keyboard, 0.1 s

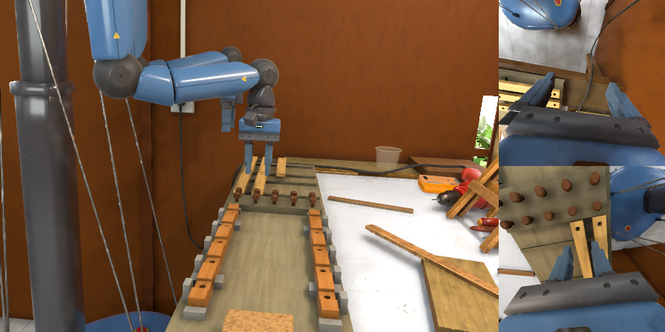R 31 250 1006, 0 100 -1, -100 0 9, 35. L -63 212 1436, 0 100 -1, 9 1 100, 94. Base. Camera 349, 1 24 97, 100 -4 0

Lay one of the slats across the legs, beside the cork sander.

R> d1 f8 w8
